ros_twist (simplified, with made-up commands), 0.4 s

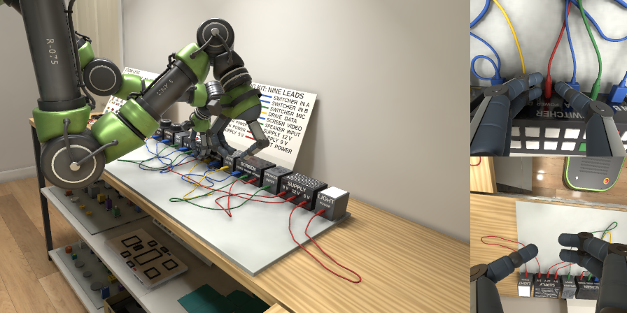R 372 -372 216, -1 1 -100, -19 98 1, 25, tips 0 -22 130, 12 20 131, -12 21 131. L 630 65 50, 0 0 -100, 2 100 0, 17, tips 0 18 146, 12 -17 147, -12 -17 147. Base. Camera -99 -831 447, 68 66 -33, 71 -70 7

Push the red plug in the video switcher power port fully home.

right_twist: {linear: {x: 0.000, y: 0.000, z: 0.000}, angular: {x: 0.00, y: 0.00, z: 0.00}}
right_gripper: {position: 0.025}
right_thumb: {thumb_x: 0.000, thumb_y: 0.000, thumb_z: 0.000}
right_index: {index_x: 0.000, index_y: 0.000, index_z: 0.000}
right_middle: {middle_x: 0.000, middle_y: 0.000, middle_z: 0.000}
left_twist: {linear: {x: 0.001, y: 0.000, z: -0.011}, angular: {x: 0.00, y: 0.00, z: -0.01}}
left_gripper: {position: 0.017}
left_thumb: {thumb_x: 0.000, thumb_y: 0.000, thumb_z: 0.000}
left_index: {index_x: 0.000, index_y: 0.000, index_z: 0.000}
left_middle: {middle_x: 0.000, middle_y: 0.000, middle_z: 0.000}
cmd_vel: {linear: {x: 0.000, y: 0.000}, angular: {z: 0.000}}
